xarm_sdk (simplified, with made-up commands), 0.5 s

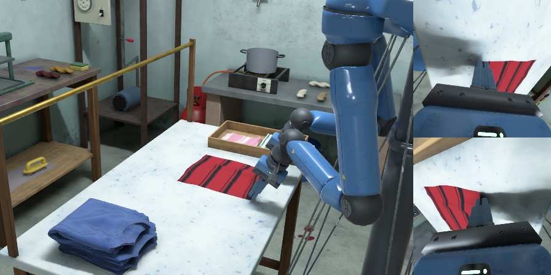R 316 -114 30, 44 0 -90, -90 0 -44, 2. L 301 92 30, 44 0 -90, 90 0 44, 2. Base. Camera -20 1340 759, 34 -86 -39, -92 -39 5
right.set_servo_cartesian([316.3, -113.5, 29.8, -153.8, -0.1, -90.3])
right.set_gripper_position(23)
left.set_servo_cartesian([300.7, 92.4, 30.4, 153.7, -0.1, 89.8])
left.set_gripper_position(16)
base.move(0.0, 0.0, 0.0)

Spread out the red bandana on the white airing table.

right.set_servo_cartesian([295.5, -113.5, 22.9, -157.0, -0.1, -90.4])
right.set_gripper_position(46)
left.set_servo_cartesian([279.1, 92.9, 23.6, 157.0, -0.1, 89.8])
left.set_gripper_position(0)
base.move(0.0, 0.1, 0.0)
